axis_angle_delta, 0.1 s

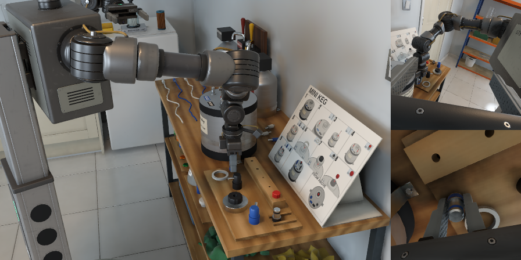R 513 -207 29, -1 0 -100, -48 -88 0, 24. L 376 230 487, -4 -99 -11, -100 3 7, 110. Camera -233 -1286 833, 44 78 -45, 86 -51 -5

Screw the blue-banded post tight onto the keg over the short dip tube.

right position: 0.0 -0.1 0.4; gripper: 0.0
left position: 0.0 0.0 0.0
